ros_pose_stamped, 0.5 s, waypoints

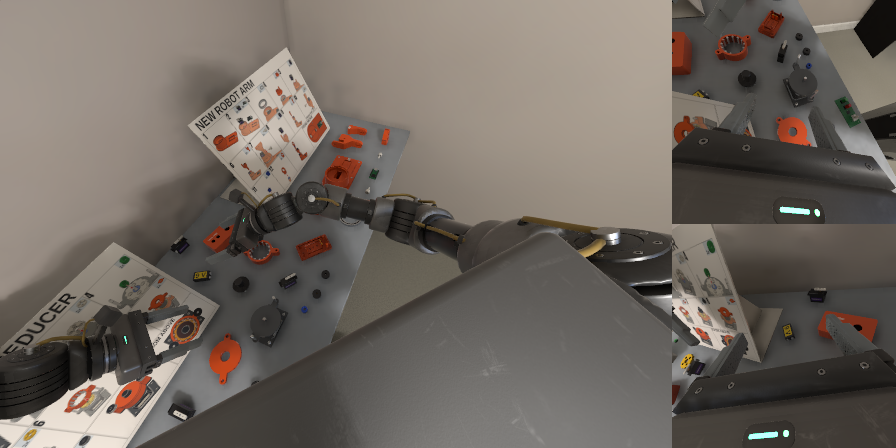R 550 100 157, 27 85 -45, 91 -37 -15, 110. L 360 199 160, 16 -75 -64, -98 -21 0, 74. Base. Camera 115 -31 714, 51 -25 -82, -44 -90 0
right_pose: {position: {x: 0.5499, y: 0.0998, z: 0.1565}, orientation: {x: -0.728, y: -0.441, z: -0.395, w: 0.345}}
right_gripper: {position: 0.1100}
left_pose: {position: {x: 0.3604, y: 0.1987, z: 0.1603}, orientation: {x: 0.705, y: -0.569, z: 0.330, w: 0.265}}
left_gripper: {position: 0.0741}
base: {forward: 0.0000, left: 0.0000, turn_left: 0.000}

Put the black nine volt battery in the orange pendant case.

right_pose: {position: {x: 0.5472, y: 0.1286, z: 0.1241}, orientation: {x: -0.732, y: -0.528, z: -0.349, w: 0.252}}
left_pose: {position: {x: 0.3603, y: 0.1984, z: 0.1604}, orientation: {x: 0.705, y: -0.569, z: 0.330, w: 0.265}}
